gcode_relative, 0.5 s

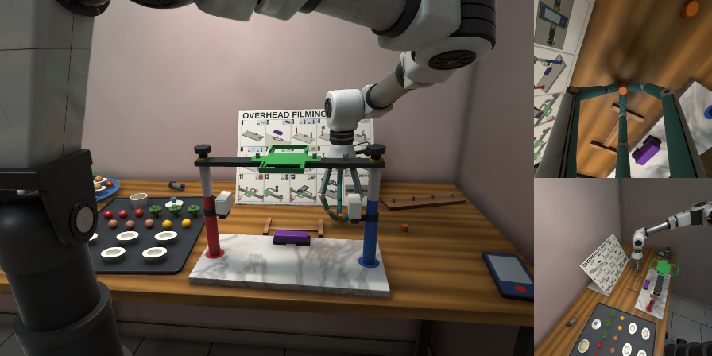R 494 -422 823, 0 0 -100, -100 4 0, 12, tips 0 -14 198, 12 7 199, -8 4 199. Base. Camera -346 -366 1253, 92 15 -35, 14 -99 -5

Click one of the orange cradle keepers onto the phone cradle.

G91 G1 X-7.7 Y23.6 Z106.9 A0.1 B-0.2 C-16.1 S0.4
